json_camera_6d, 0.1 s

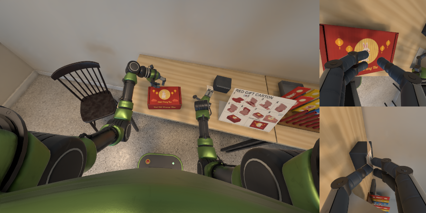R 366 -104 911, 55 -65 53, 6 -60 -80, 0, tips 0 -8 146, 12 6 147, -12 6 146. L 6 -153 867, 42 32 85, 91 -19 -38, 16, tips 0 17 146, 12 -16 146, -12 -16 147. Base. Camera 1694, 0 -44 -90
{"right": {"position": [0.366, -0.104, 0.911], "rotation": [-0.836, -0.466, 0.291, 0.056, -0.600, -0.798], "gripper": 0.000, "thumb": [0.000, -0.008, 0.146], "index": [0.012, 0.006, 0.147], "middle": [-0.012, 0.006, 0.146]}, "left": {"position": [0.006, -0.153, 0.867], "rotation": [-0.040, -0.929, 0.367, 0.905, -0.190, -0.381], "gripper": 0.016, "thumb": [0.000, 0.017, 0.146], "index": [0.012, -0.016, 0.146], "middle": [-0.012, -0.016, 0.147]}, "base": [0.000, 0.000, 0.000]}

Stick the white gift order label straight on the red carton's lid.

{"right": {"position": [0.303, -0.106, 0.902], "rotation": [-0.862, -0.407, 0.303, 0.029, -0.637, -0.771], "gripper": 0.000, "thumb": [0.000, -0.003, 0.144], "index": [0.012, 0.004, 0.146], "middle": [-0.012, 0.004, 0.146]}, "left": {"position": [0.006, -0.152, 0.867], "rotation": [-0.040, -0.929, 0.368, 0.906, -0.190, -0.379], "gripper": 0.016, "thumb": [0.000, 0.017, 0.146], "index": [0.012, -0.016, 0.147], "middle": [-0.012, -0.016, 0.147]}, "base": [0.000, 0.000, 0.000]}
